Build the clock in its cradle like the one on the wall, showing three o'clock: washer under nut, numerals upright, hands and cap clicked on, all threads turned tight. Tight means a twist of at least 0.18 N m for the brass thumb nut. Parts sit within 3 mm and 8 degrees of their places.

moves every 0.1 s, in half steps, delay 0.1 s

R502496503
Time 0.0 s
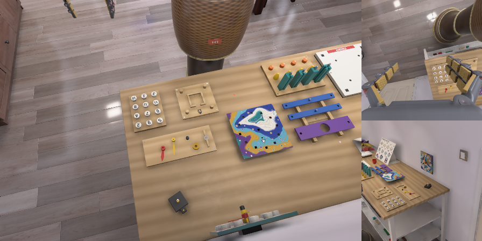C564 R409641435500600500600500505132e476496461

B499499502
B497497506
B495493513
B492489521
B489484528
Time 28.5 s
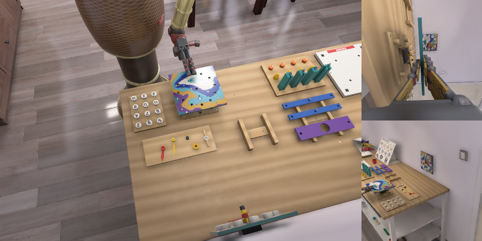C564 R502700411525500403500400500008e502597474

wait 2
R500502496499502498500
R502510492
R502518492
R500522496
R499524498
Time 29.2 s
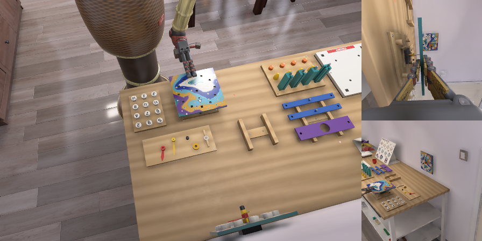C564 R502703410524500403500400500008e502599474

R498524501
R497524499
R497522499
R497514499
hold
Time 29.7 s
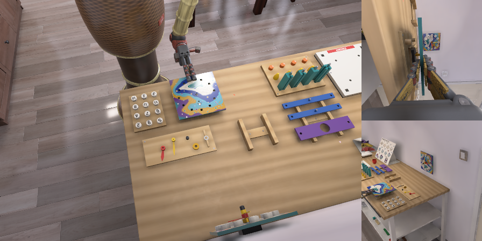C564 R502709410524500403500400500008e501606474

hold
hold
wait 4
R497500499
R497506499
R497514499
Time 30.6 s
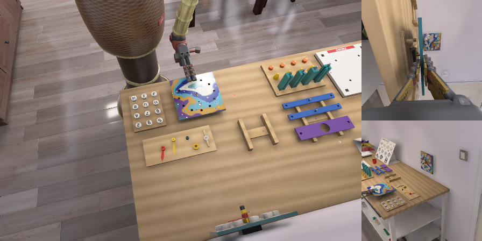C564 R502710410524500403500400500008e501607474

R499518498
R499518498
R499512498
hold
hold
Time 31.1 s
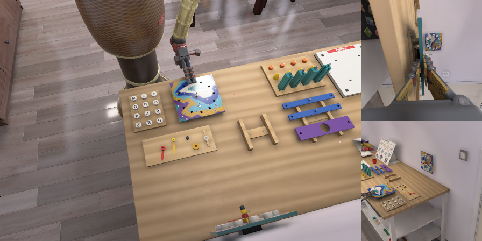C564 R503714410524499403500400500008e500612474

hold
R497498499503500501510
R497498499503500501507
hold
hold
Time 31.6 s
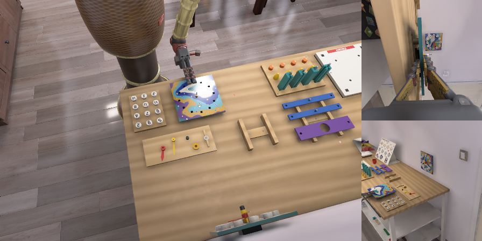C564 R503715410524500403500400500008e501612474

hold
hold
R498498504
R494498513
R491498527
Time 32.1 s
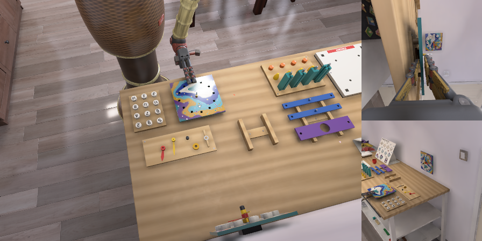C564 R502715411524500403500400500015e501611474

R487498542
R487494546
R488486544
R492474529
R494462513
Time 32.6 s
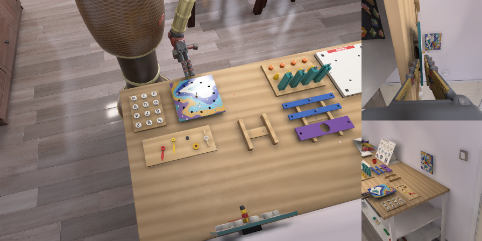C564 R500713421525500403500400500015e501611486

R496444500
R498420497
R500412493501502502519
R500424486504502507500
R506452465512496518500
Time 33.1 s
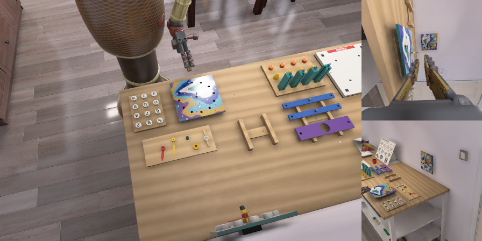C564 R500697421524502403501400498015e502595488

R514478436522486534500
R517496420527476542500
R514500422526468543500
R513500435522462541500
R513500439521458539500
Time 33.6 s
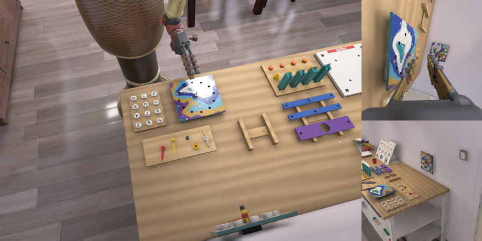C564 R503694405536529411533407482034e498573462

R517500434520456542500
R519498426520452546500
R521498418521452551500
R520500406524460556500
R521500396526466562500
